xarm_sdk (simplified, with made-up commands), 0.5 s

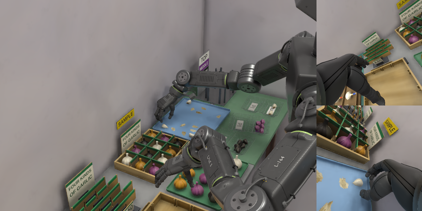R 589 -392 48, 9 -4 -100, 75 66 4, 33, tips 13 16 104, 20 61 106, 5 63 105, -8 34 56, -18 33 50. L 437 181 198, 0 0 -100, -100 0 0, 81, tips 13 10 103, 18 -89 104, 3 -90 105, -11 -90 102, -24 -88 86. Base. Camera 264 1099 1033, 20 -83 -52, -98 -22 -3
right.set_servo_cartesian([588.5, -391.7, 47.8, 177.5, 4.8, 131.0])
right.set_gripper_position(352)
right.move_thumb(12.5, 16.2, 104.3)
right.move_index(20.2, 61.4, 105.6)
right.move_middle(4.9, 63.1, 105.1)
right.move_ring(-8.2, 33.6, 55.7)
right.move_little(-17.8, 32.7, 50.1)
left.set_servo_cartesian([436.5, 180.8, 198.2, 179.9, 0.0, -90.0])
left.set_gripper_position(850)
left.move_thumb(12.7, 10.3, 103.3)
left.move_index(17.7, -89.0, 104.3)
left.move_middle(3.4, -89.5, 105.2)
left.move_ring(-10.5, -90.1, 102.1)
left.move_little(-23.6, -87.9, 85.7)
base.move(0.0, 0.0, 0.0)

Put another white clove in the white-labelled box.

right.set_servo_cartesian([595.8, -378.1, 19.0, 177.6, 4.8, 131.0])
right.set_gripper_position(242)
right.move_thumb(12.6, 21.7, 103.7)
right.move_index(20.1, 54.1, 105.5)
right.move_middle(5.3, 57.2, 105.0)
right.move_ring(-8.2, 34.6, 55.5)
right.move_little(-17.2, 32.7, 50.2)
left.set_servo_cartesian([436.5, 180.9, 198.2, 179.9, 0.0, -90.0])
